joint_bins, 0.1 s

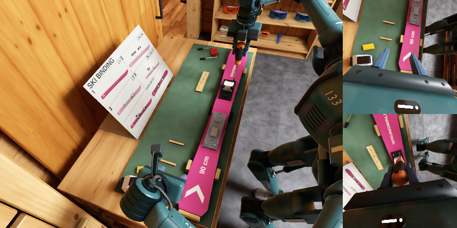R joints 121 58 -100 116 -68 98 150, 381 -243 214, 0 -1 -100, -100 5 0, 33. L joints 80 68 -68 86 -58 91 -71, 462 316 168, -2 -62 -79, -100 4 0, 56. Torso joints 360. Base. Camera 338 536 745, 28 -57 -77, -93 -36 -7

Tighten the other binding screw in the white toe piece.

124 128 133 128 126 130 90 0 128 128 128 128 128 128 128 130 128 128 128 128
